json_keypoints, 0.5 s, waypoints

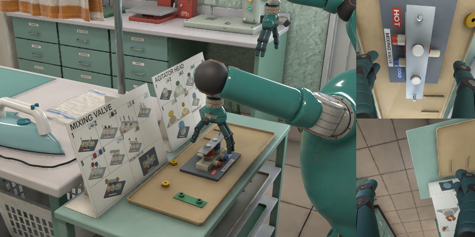R 453 -273 323, 0 0 -100, 0 100 0, 126, tips 0 -75 146, 12 74 147, -12 74 147. L 416 186 85, 2 0 -100, 99 15 2, 126, tips 0 74 146, 12 -70 147, -12 -70 148. Base. Camera -342 1385 798, 55 -73 -40, -80 -61 0
{"right": {"points": [452.5, -273.3, 443.1, 452.8, -346.2, 323.1, 452.8, -200.1, 323.2], "thumb": [0.0, -74.9, 145.6], "index": [11.5, 73.6, 146.7], "middle": [-11.5, 73.6, 146.7]}, "left": {"points": [414.1, 186.1, 205.3, 488.4, 196.7, 86.6, 344.0, 175.0, 84.0], "thumb": [0.0, 74.2, 146.0], "index": [11.5, -69.5, 147.3], "middle": [-11.5, -70.1, 147.7]}, "base": [0.0, 0.0, 0.000]}

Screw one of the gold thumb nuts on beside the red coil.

{"right": {"points": [452.4, -273.2, 443.5, 452.7, -346.2, 323.5, 452.7, -200.1, 323.6]}, "left": {"points": [418.9, 214.6, 229.4, 481.7, 225.1, 110.4, 360.3, 203.6, 108.3], "thumb": [0.0, 59.8, 145.1], "index": [11.5, -56.6, 146.1], "middle": [-11.5, -58.2, 146.3]}, "base": [-0.1, 0.0, 0.000]}
